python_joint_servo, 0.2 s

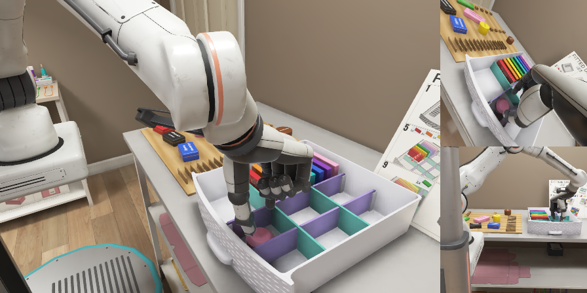R joints 66 41 78 20 78 -135, 439 -522 85, 4 -5 -100, 89 45 1, 32, tips 21 30 177, 21 104 178, 9 62 105, -14 57 94, -30 55 84. Torso joints 482. Base. Camera 214 -832 406, 40 80 -45, 88 -47 -5
arm.servo_j([1.153, 0.720, 1.359, 0.346, 1.359, -2.362])
arm.gripper.move(0.032)
arm.move_thumb(0.021, 0.030, 0.177)
arm.move_index(0.021, 0.104, 0.178)
arm.move_middle(0.009, 0.062, 0.105)
arm.move_ring(-0.014, 0.057, 0.094)
arm.move_little(-0.030, 0.055, 0.084)
torso.move(0.482)
base.move(0.000, 0.000, 0.000)

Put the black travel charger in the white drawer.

arm.move_thumb(0.021, 0.029, 0.176)
arm.move_middle(0.009, 0.062, 0.106)
arm.move_ring(-0.014, 0.057, 0.093)
arm.move_little(-0.030, 0.056, 0.085)
